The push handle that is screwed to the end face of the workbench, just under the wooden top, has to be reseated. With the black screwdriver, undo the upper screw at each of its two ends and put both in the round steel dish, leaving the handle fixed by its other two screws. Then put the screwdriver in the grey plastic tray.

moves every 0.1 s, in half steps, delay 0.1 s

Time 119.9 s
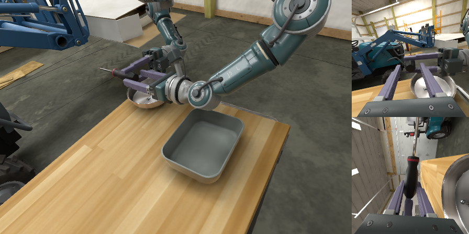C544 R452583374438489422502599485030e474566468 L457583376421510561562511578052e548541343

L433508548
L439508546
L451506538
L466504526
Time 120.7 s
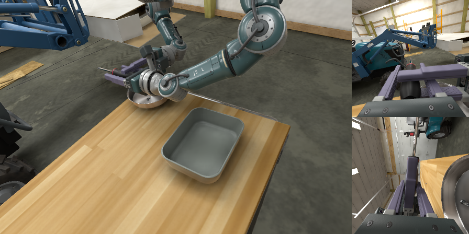C544 R452583374438490422501599486030e474566468 L441585388421510561562511578052e536550348

L500500498500500500460
L500500500500500500460
L500500500500500500460
hold
L500500500500500500460
L500500500500500500464
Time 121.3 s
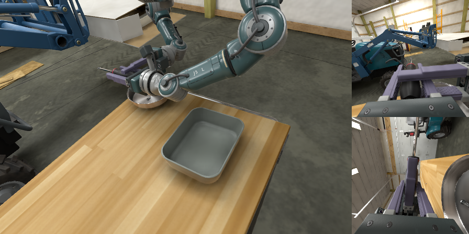C544 R452583374438490422501599486030e474566468 L441585388421510561562511578036e536550348

R500498500
hold
hold
hold
R500500500500500500519
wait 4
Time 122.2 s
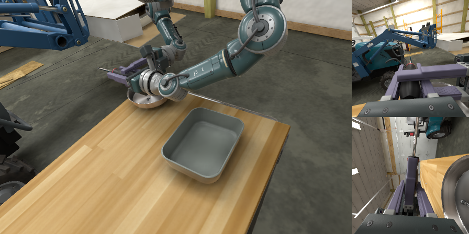C544 R452583374438490422502599485030e474566468 L441585388421510561562511578034e536550348

hold
hold
hold
R503500504
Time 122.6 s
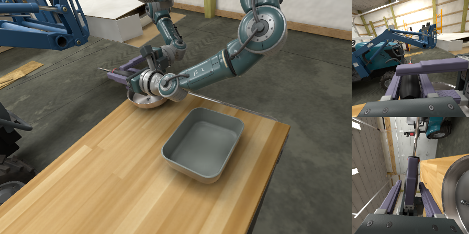C544 R452583374438490422501599486049e474566468 L441585388421510561562511578034e536550348

R509500511
R521502525
R533502543
R541502554
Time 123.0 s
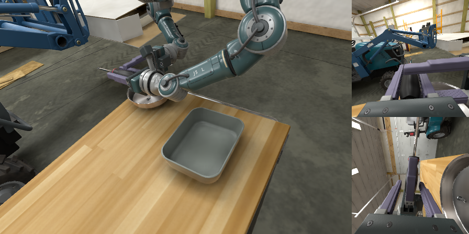C544 R455583377438490422502599486049e474566470 L441585388421510561562511578034e536550348

R543502558500500498500 L502498498502498500500
R540502552498500486479 L510488497508496501500
R533498543492500469500 L525476497516494504500e528496502
R527496536487502444500 L543458496527488508500
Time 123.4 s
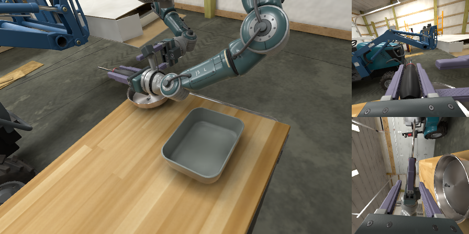C544 R463583387438493422508599485049e478565479 L442583388420507560560508579034e537550348

R528494534482502421500 L562444490539480511500
R530496534480504407500 L580442487549474513500
R530496532477506398500e511484550 L594448478551468513500
R528500530476512394500e508484543 L605462472549460513500
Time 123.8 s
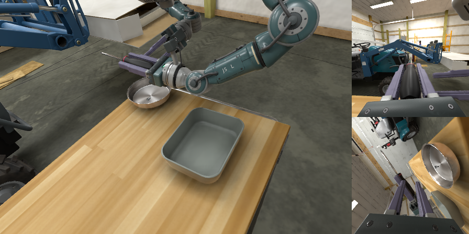C544 R469582394439517423556578473028e481563489 L455573385413488548549489587034e550549352

R525502524476516394500 L609480468545456510500e594482579
R522508517476518396500 L611496466539454509500e584484598
R521512511478522396500 L615508469533454506500
R519514509480524394500 L617514473528452504500
